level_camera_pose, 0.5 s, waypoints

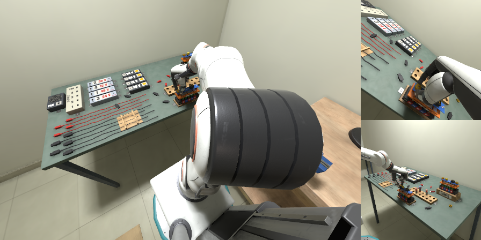R -11 473 581, -4 100 7, -55 -8 83, 7, tips 19 46 176, 24 86 178, 9 63 99, -14 59 88, -31 58 79. Base. Camera 589, 0 80 60, 100 0 0
R497618395496600507445492583007t500500500i500500500m500500500r500500500l500500500 B500500500

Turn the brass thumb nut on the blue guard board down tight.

R497618395496600507445492583014t497494500i503504500m500500499
